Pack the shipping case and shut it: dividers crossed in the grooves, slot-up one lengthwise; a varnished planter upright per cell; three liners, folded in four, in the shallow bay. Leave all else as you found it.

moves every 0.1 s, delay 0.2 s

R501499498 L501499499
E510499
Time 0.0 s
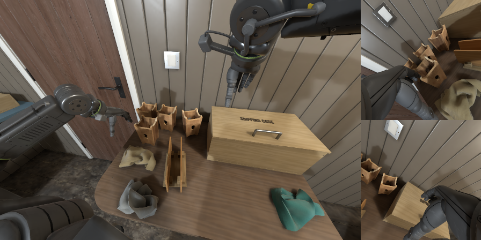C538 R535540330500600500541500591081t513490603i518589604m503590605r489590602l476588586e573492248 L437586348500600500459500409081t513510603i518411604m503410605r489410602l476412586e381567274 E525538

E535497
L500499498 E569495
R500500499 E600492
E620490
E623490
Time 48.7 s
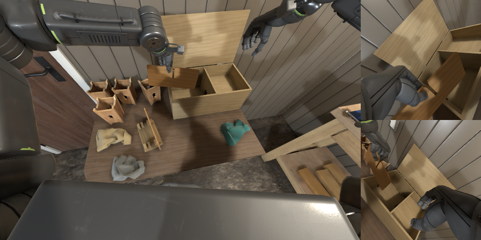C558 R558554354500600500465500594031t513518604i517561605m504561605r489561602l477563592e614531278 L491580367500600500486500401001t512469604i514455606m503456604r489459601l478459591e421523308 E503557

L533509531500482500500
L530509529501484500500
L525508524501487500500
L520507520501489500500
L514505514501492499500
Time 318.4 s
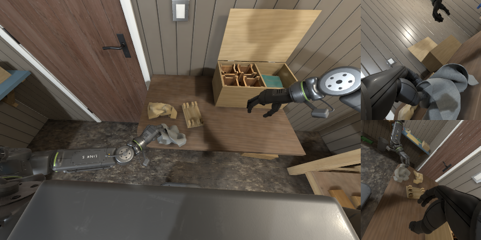C557 R574594319500600500412500547043t513512604i520566605m506567605r492534555l482533550e629550245 L477636321539578550452563439000t514466603i520454604m505454604r491464547l482465543e383583267 E503557

L502475508493501505500
L502477507493501505500
L501479507494500505500
L501482506494500504500
L501485504496500503500
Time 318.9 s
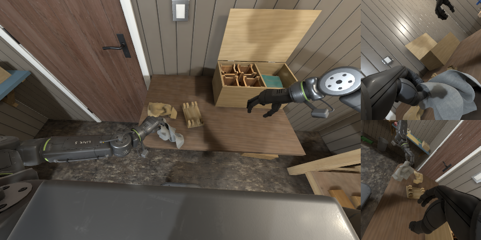C557 R574594319500600500412500547043t513512604i520566605m506567605r492534555l482533550e629550245 L477625325532585541447552433000t514466603i520454604m505454604r491464547l482465543e382576272 E503557

L501488503497500503500
L500491502498500502500
hold
hold
hold
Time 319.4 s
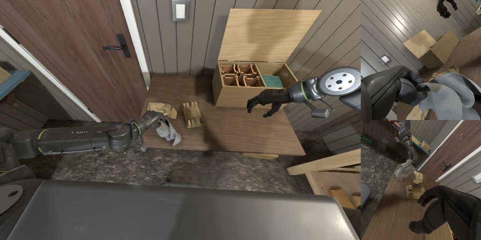C557 R574594319500600500412500547043t513512604i520566605m506567605r492534555l482533550e629550245 L478621326530588538446548431000t514466603i520454604m505454604r491464547l482465543e382572275 E503557

hold
L500499499
hold
hold
hold
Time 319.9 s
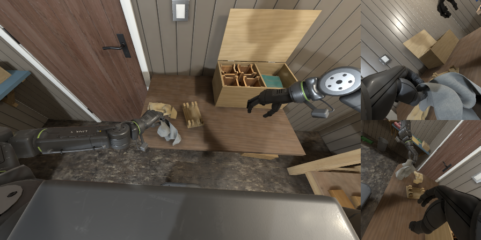C557 R574594319500600500412500547043t513512604i520566605m506567605r492534555l482533550e629550245 L478621326530588538446548431000t514466603i520454604m505454604r491464547l482465543e382572275 E503557

hold
hold
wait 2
L499501499
L499504499
L499507498
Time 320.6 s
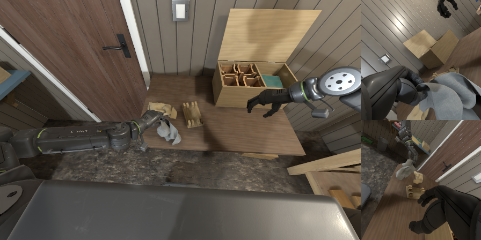C557 R574594319500600500412500547043t513512604i520566605m506567605r492534555l482533550e629550245 L478621326530588538446548431000t514466603i520454604m505454604r491464547l482465543e382572275 E503557

L499510498
L499513498501500499500
L498517498
L498520498501500499500
L498523497502500499500
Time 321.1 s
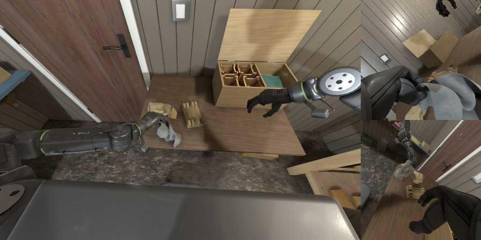C557 R574594319500600500412500547043t513512604i520566605m506567605r492534555l482533550e629550245 L477626326530587538446549431000t514466603i520454604m505454604r491464547l482465543e382575274 E503557

L498525497502500499500
L498525497502500498500
L498523498e504512498
L498520498501500499500e504510499
L499516498501500499500e504508500
